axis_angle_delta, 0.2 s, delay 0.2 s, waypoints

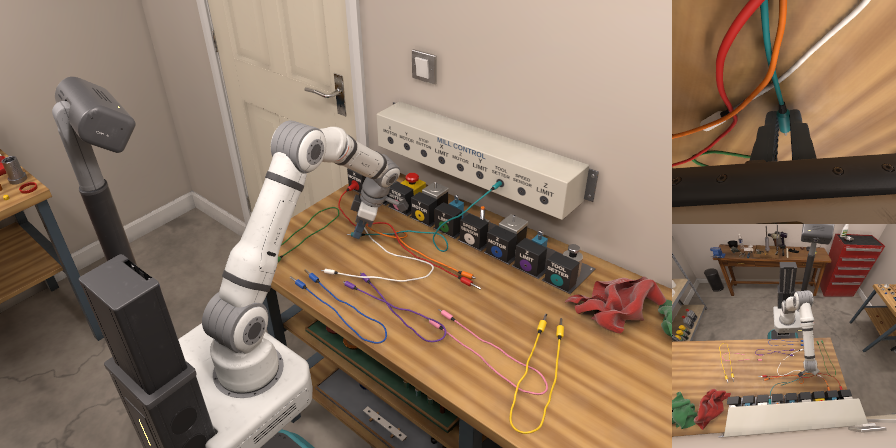R 577 125 23, -21 31 -93, -83 -56 0, 11. Base. Camera -434 -910 1110, 54 60 -59, 69 -71 -9

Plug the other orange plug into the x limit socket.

position: -5.8 1.3 0.7; rotation: -0.09 -0.01 1.00 5.9; gripper: 0.0
base: 0.0 0.0 0.0
